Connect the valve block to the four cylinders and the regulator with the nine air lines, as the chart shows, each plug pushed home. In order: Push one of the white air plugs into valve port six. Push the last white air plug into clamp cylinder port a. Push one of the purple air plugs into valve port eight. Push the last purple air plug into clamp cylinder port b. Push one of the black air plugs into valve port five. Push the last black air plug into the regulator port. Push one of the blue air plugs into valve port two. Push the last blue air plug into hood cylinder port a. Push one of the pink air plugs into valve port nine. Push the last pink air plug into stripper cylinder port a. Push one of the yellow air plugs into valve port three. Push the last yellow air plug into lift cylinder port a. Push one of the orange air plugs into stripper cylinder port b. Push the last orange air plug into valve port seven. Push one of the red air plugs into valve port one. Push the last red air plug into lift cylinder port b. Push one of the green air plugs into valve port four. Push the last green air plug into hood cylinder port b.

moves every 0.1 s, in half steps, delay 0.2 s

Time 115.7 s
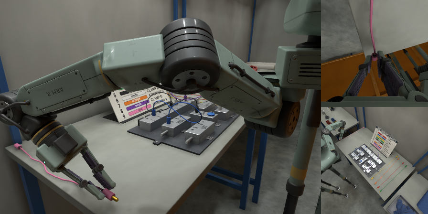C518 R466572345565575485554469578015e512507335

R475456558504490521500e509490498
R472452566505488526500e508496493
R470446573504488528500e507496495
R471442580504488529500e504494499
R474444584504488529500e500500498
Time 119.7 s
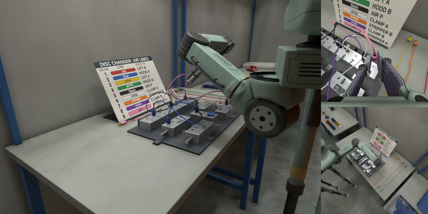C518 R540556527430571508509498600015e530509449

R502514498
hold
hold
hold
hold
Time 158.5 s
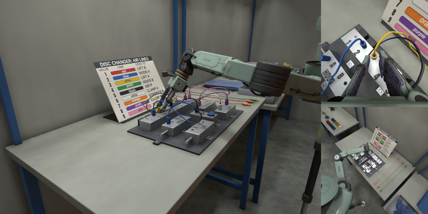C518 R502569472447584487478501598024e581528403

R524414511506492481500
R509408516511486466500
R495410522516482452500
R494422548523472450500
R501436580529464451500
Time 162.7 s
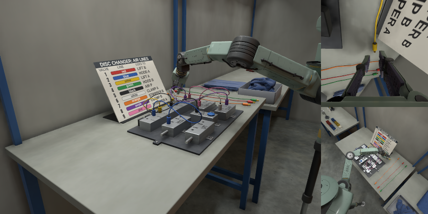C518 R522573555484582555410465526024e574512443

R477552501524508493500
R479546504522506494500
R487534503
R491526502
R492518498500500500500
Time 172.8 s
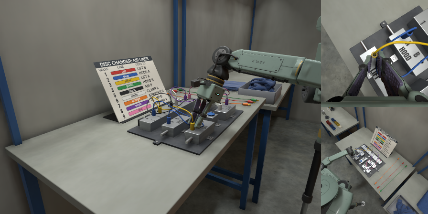C518 R531572423460590484464501593014e618528369

hold
R500500500500500500500
R502496500
R509476504
R517452508500502500500
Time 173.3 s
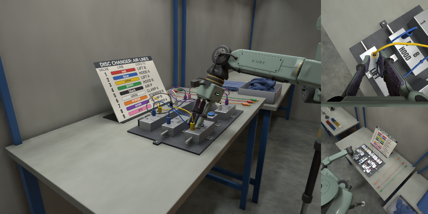C518 R531571424460591485464500593023e618528369

R525428509500506500500
R529412510500512500500
R530404511500524498500
R533406519501536494500
R549428549505538487500
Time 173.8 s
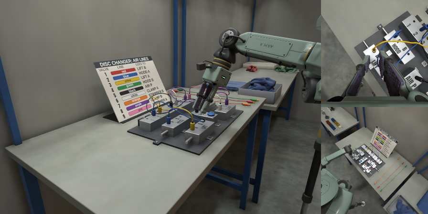C518 R539550426459591490476500597023e623520369

R567452582507536479500
R577478602508530473500
R578494606509526469500
R577500608507524469500
R579500609505524468500
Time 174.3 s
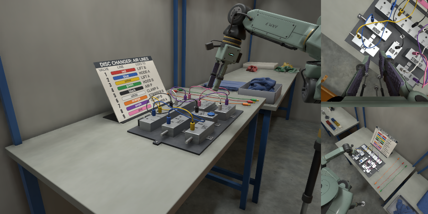C518 R556541448478597505504496600023e618515374

R581500611505524468500e436484552
R579500609503524468500
R579500609503524468500
R579500609501524467500
R579500609500526469500
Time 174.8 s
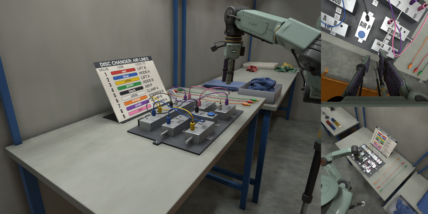C518 R577541476506599509523490597023e602509388

R579500609498526469500e420504596
R581504611499526467500e411524610
R579510611497526465500e418526618
R578522606496526462500
R573536599496526462500
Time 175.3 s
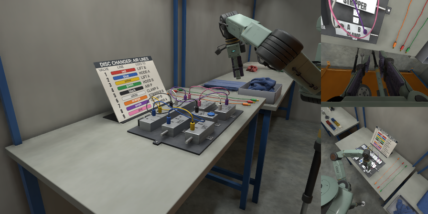C518 R596541501532595502540484590023e583510414

R561562589494524460500
R546584573495520458500
R528594549496514462500e465574560
R514590530498510469500e476568538
R507576516501506478500e481566521
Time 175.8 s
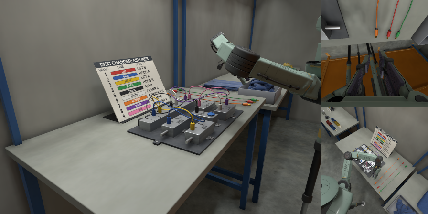C518 R610557522562578488550473582024e570524439

R504560511500504482500e486558516
R502544509501504488500
R503528507500504492500
R502514502
R500506500
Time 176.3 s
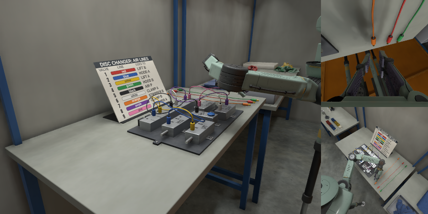C518 R611572525573567483549466580023e567536444

hold
hold
hold
R501520504
R504542509
R507552514
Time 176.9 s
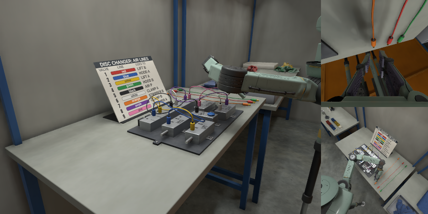C518 R611574525572567484549466580023e567537445

R507548514
R506534511
R503522507
R501512504
hold
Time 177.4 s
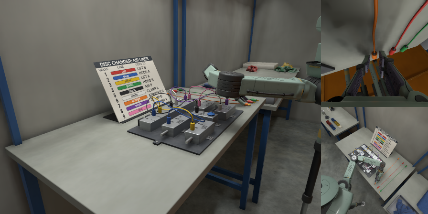C518 R613584528573567483549466580023e566543447

hold
R500502500500498500476
hold
R500502500502500500500
hold
hold
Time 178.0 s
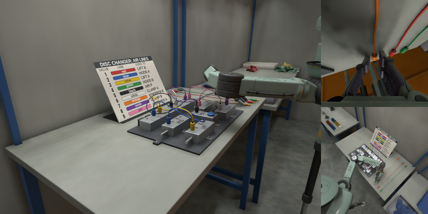C518 R613584528573567484549466581023e566543447

hold
hold
hold
hold
hold
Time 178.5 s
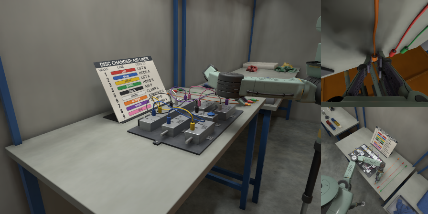C518 R613585528573567484549466580015e566543447

hold
hold
R497480495502498502500
R492460488503498505500
R488448487503496507500
R490448492503494507500
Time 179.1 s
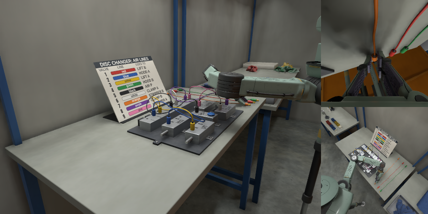C518 R612580527571568486549466580014e567540445

R486446497500494508500
R486444499500494508500
R485442501500492508500
R484436501500490510500
R476422499501488515500
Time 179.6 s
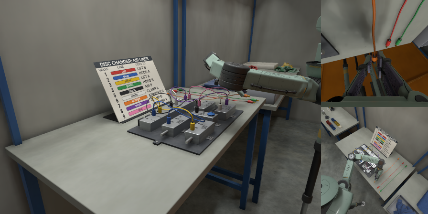C518 R609568526567573490547468582014e568530442

R466408497502484521500
R447406491502476531500
R426412484503470544500e532432464
R401430473502464560500e525456458
R387452466500462569500e526464454
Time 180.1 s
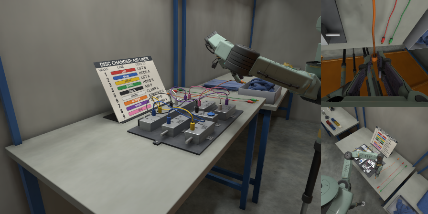C518 R597544524548588503537477590014e575513435

R378474460498462577500e526470454
R380492458497462581500e530470453
R398516462497464583500e521486457
R421538467495468581500e509502469
R454562478497474573500e497514483
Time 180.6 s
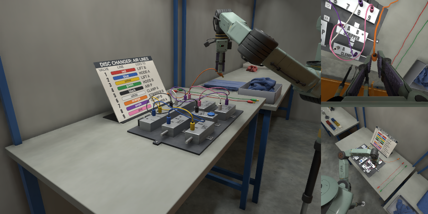C518 R567538514480598507514495599014e582506424

R478578487499478563500e487520501
R497578495501482551500e480526518
R504566499500486541500e484512529
R505548497498490528500
R504530499498494518500
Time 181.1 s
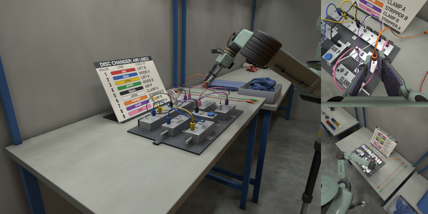C518 R561553511436577499496498600014e579510425

R502516498
hold
hold
hold
hold
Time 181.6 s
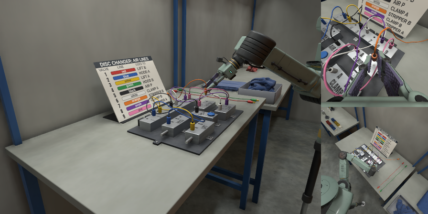C518 R562559511428569496493499600014e579509427

R508510500
R514522501
R510534500
R504538501
R500530500
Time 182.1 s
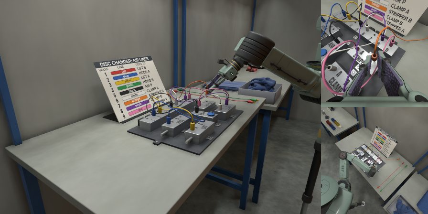C518 R563564511428569496493499600014e578510429

R500520500
R500516500
R500518500
R500522500
R500524500
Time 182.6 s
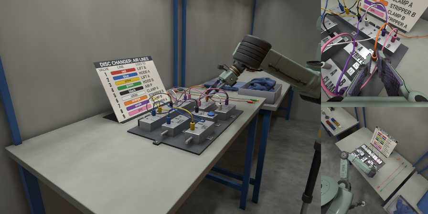C518 R564569511427569496493499600014e576512430

R500520500501500496500
R500520500500500490500
R498518500501500488500
R500518500500500490500
R500522500500500492500
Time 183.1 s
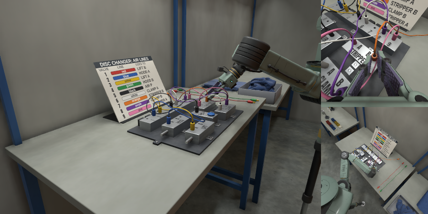C518 R563571511429570496493498600014e576513430

R500524500
hold
hold
hold
hold
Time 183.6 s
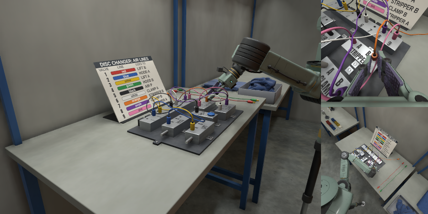C518 R563571511429570496492498600015e576514430

R500512500
R500504500
R502502500
R502500500501500496510
R502500500500500498509
hold
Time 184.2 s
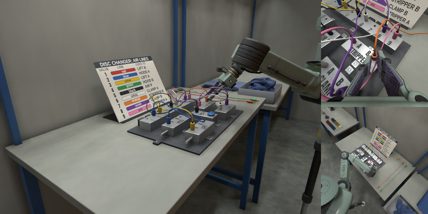C518 R564571511431572496492499600016e576514429

hold
R502496500
R514480501
R528460502500502498500
R529436506499514494500
